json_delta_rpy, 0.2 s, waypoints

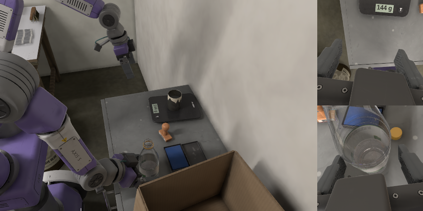R 493 -161 82, 69 32 -65, 42 -91 -1, 94. L 501 235 213, 25 -4 -97, -16 -99 0, 94. Camera 440 -600 778, 15 72 -68, 98 -20 1

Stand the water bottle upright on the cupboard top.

{"right": {"position": {"x": -27.7, "y": -13.0, "z": 12.0}, "rotation": {"roll": 0.1, "pitch": 0.0, "yaw": 0.0}}, "left": {"position": {"x": -0.1, "y": -0.1, "z": 0.1}}}
